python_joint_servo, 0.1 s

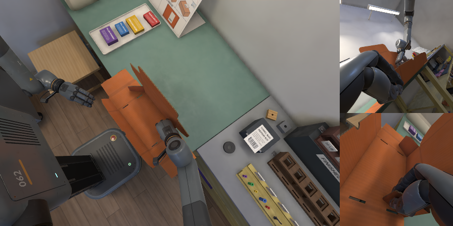R joints 75 67 -117 104 -39 13 97, 443 -110 817, 6 -1 -100, 16 99 0, 0, tips 17 37 123, 24 50 124, 6 49 123, -13 48 120. L joints 25 84 -117 118 46 68 -25, 229 194 810, 42 -67 -61, -33 52 -79, 0, tips 17 -39 122, 24 -49 124, 6 -49 123, -13 -51 121. Torso joints 680. Base. Camera 377 -180 1595, 18 16 -97, 82 -56 6
right.servo_j([1.308, 1.162, -2.036, 1.816, -0.683, 0.235, 1.700])
right.gripper.move(0.000)
right.move_thumb(0.017, 0.037, 0.123)
right.move_index(0.024, 0.050, 0.124)
right.move_middle(0.006, 0.049, 0.123)
right.move_ring(-0.013, 0.048, 0.120)
left.servo_j([0.444, 1.471, -2.050, 2.064, 0.808, 1.185, -0.432])
left.gripper.move(0.000)
left.move_thumb(0.017, -0.039, 0.122)
left.move_index(0.024, -0.049, 0.124)
left.move_middle(0.006, -0.049, 0.123)
left.move_ring(-0.013, -0.051, 0.121)
torso.move(0.680)
base.move(0.000, 0.000, 0.000)

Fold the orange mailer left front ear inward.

right.servo_j([1.282, 1.146, -2.027, 1.793, -0.677, 0.238, 1.685])
right.move_thumb(0.021, 0.065, 0.110)
right.move_index(0.023, 0.034, 0.116)
right.move_middle(0.006, 0.043, 0.120)
right.move_ring(-0.013, 0.047, 0.119)
left.servo_j([0.453, 1.459, -2.059, 2.062, 0.815, 1.179, -0.438])
left.move_thumb(0.019, -0.052, 0.116)
left.move_index(0.023, -0.041, 0.120)
left.move_middle(0.006, -0.046, 0.122)
left.move_ring(-0.013, -0.052, 0.120)
